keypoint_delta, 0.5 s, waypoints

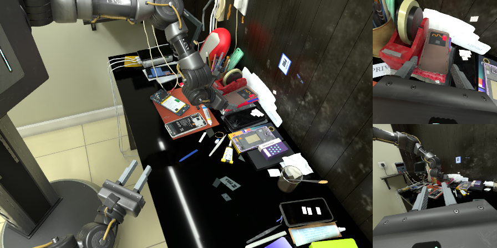R -100 685 438, 43 -11 90, 90 -5 -43, 34. L 198 829 867, 68 58 45, 54 1 -84, 84. Camera 879, 3 75 66, 100 -4 0

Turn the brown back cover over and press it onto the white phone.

R501500500499500501499500501 L500504500500500500500500500
